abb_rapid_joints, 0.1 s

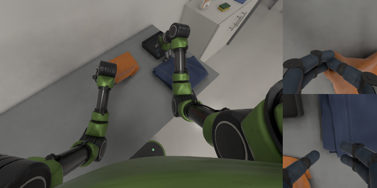R joints 7 25 95 24 -88 147, 647 -243 142, 0 0 -100, -84 -54 0, 32, tips 0 -25 145, 12 24 147, -12 24 146. L joints -20 10 107 -23 -80 -148, 558 95 82, 4 1 -100, 96 27 4, 0, tips 0 4 140, 12 -1 142, -12 -8 145. Torso joints 608. Base. Camera 96 -12 792, 43 -8 -90, -18 -98 0
T_ROB_R: MoveAbsJ [6.8,25.2,95.3,24.1,-87.6,146.8], vmax, fine, tool0;
T_ROB_R: g_MoveTo 32.4;
T_ROB_R: Set_thumb [0.0,-25.2,145.1];
T_ROB_R: Set_index [11.5,24.3,146.8];
T_ROB_R: Set_middle [-11.5,24.1,146.2];
T_ROB_L: MoveAbsJ [-20.2,9.7,106.5,-23.5,-80.4,-147.9], vmax, fine, tool0;
T_ROB_L: g_MoveTo 0.0;
T_ROB_L: Set_thumb [0.0,3.7,140.1];
T_ROB_L: Set_index [11.5,-1.1,142.3];
T_ROB_L: Set_middle [-11.5,-7.6,145.0];
Set_torso [607.6];
Set_base [0.0,0.0,0.0];

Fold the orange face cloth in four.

T_ROB_R: g_MoveTo 32.3;
T_ROB_R: Set_thumb [0.0,-25.3,145.0];
T_ROB_R: Set_index [11.5,24.2,146.9];
T_ROB_R: Set_middle [-11.5,24.0,146.3];
T_ROB_L: MoveAbsJ [-21.5,9.8,109.8,-24.4,-83.2,-148.2], vmax, fine, tool0;
T_ROB_L: Set_thumb [0.0,-12.1,131.1];
T_ROB_L: Set_index [11.5,8.9,137.1];
T_ROB_L: Set_middle [-11.5,10.0,136.6];
Set_base [-0.1,-0.2,0.0];
